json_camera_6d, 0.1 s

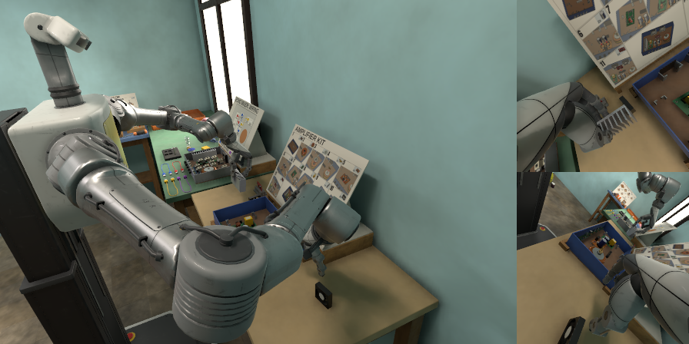R 136 244 801, 19 85 49, -50 -35 79, 49, tips 11 6 134, 16 95 135, 7 47 80, -11 43 71. L -82 10 1226, -20 92 33, -89 -3 -45, 20, tips 16 -32 133, 26 -69 135, 7 -69 135, -11 -46 60. Base. Camera 684, -8 -89 -44
{"right": {"position": [0.136, 0.244, 0.801], "rotation": [-0.843, 0.399, -0.360, -0.503, -0.348, 0.791], "gripper": 0.049, "thumb": [0.011, 0.006, 0.134], "index": [0.016, 0.095, 0.135], "middle": [0.007, 0.047, 0.080], "ring": [-0.011, 0.043, 0.071]}, "left": {"position": [-0.082, 0.010, 1.226], "rotation": [0.408, 0.384, -0.828, -0.891, -0.032, -0.454], "gripper": 0.020, "thumb": [0.016, -0.032, 0.133], "index": [0.026, -0.069, 0.135], "middle": [0.007, -0.069, 0.135], "ring": [-0.011, -0.046, 0.060]}, "base": [0.000, 0.000, 0.000]}

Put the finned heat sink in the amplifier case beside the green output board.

{"right": {"position": [0.159, 0.269, 0.773], "rotation": [-0.827, 0.418, -0.375, -0.525, -0.338, 0.781], "gripper": 0.049, "thumb": [0.011, 0.007, 0.134], "index": [0.016, 0.095, 0.135], "middle": [0.007, 0.048, 0.079], "ring": [-0.011, 0.044, 0.071]}, "left": {"position": [-0.079, 0.028, 1.188], "rotation": [-0.029, 0.448, -0.894, -0.974, -0.215, -0.077], "gripper": 0.006, "thumb": [0.018, -0.060, 0.123], "index": [0.023, -0.052, 0.130], "middle": [0.006, -0.053, 0.129], "ring": [-0.011, -0.046, 0.060]}, "base": [0.000, 0.000, 0.000]}
